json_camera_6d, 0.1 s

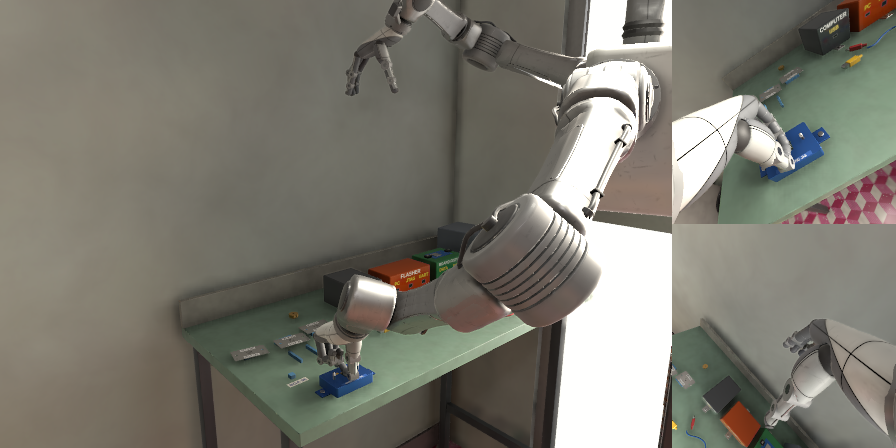R 87 -333 1212, 2 97 23, -82 -11 57, 104, tips 9 -10 133, 25 112 135, 7 113 135, -11 113 131. L 16 288 946, 9 94 34, 58 23 -79, 0, tips 19 -44 122, 20 -56 123, 7 -47 74, -11 -44 66. Camera 522, -2 -97 -23
{"right": {"position": [0.087, -0.333, 1.212], "rotation": [-0.577, 0.203, -0.791, -0.816, -0.115, 0.566], "gripper": 0.104, "thumb": [0.009, -0.010, 0.133], "index": [0.025, 0.112, 0.135], "middle": [0.007, 0.113, 0.135], "ring": [-0.011, 0.113, 0.131]}, "left": {"position": [0.016, 0.288, 0.946], "rotation": [0.813, -0.261, 0.520, 0.575, 0.228, -0.785], "gripper": 0.000, "thumb": [0.019, -0.044, 0.122], "index": [0.020, -0.056, 0.123], "middle": [0.007, -0.047, 0.074], "ring": [-0.011, -0.044, 0.066]}}

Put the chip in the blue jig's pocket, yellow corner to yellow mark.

{"right": {"position": [0.087, -0.333, 1.212], "rotation": [-0.577, 0.202, -0.791, -0.816, -0.115, 0.566], "gripper": 0.104, "thumb": [0.009, -0.010, 0.133], "index": [0.025, 0.112, 0.135], "middle": [0.007, 0.113, 0.135], "ring": [-0.011, 0.113, 0.131]}, "left": {"position": [0.015, 0.289, 0.950], "rotation": [0.813, -0.262, 0.521, 0.576, 0.225, -0.786], "gripper": 0.000, "thumb": [0.020, -0.049, 0.121], "index": [0.021, -0.053, 0.122], "middle": [0.007, -0.047, 0.073], "ring": [-0.011, -0.045, 0.065]}}
